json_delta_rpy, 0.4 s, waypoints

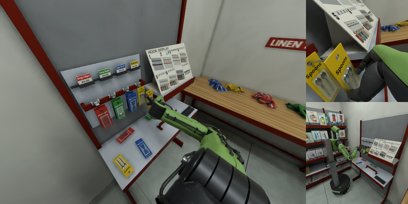R 507 -434 310, 79 -6 -61, -3 -100 6, 25, tips 14 18 124, 14 72 126, 7 44 63, -10 42 56. Base. Head -44 38. Camera 112 -61 732, 56 -55 -62, -70 -71 0

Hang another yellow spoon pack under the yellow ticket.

{"arm": {"position": {"x": 18.8, "y": 2.2, "z": -1.2}, "rotation": {"roll": 1.7, "pitch": -0.5, "yaw": 0.8}, "grip": 0.11, "thumb": {"thumb_x": 1.5, "thumb_y": 10.1, "thumb_z": -1.2}, "index": {"index_x": 1.9, "index_y": -10.5, "index_z": -2.0}, "middle": {"middle_x": 0.0, "middle_y": 0.0, "middle_z": -0.1}, "ring": {"ring_x": 0.0, "ring_y": 0.0, "ring_z": -0.1}}, "head": {"pan": 0.1, "tilt": 0.0}}
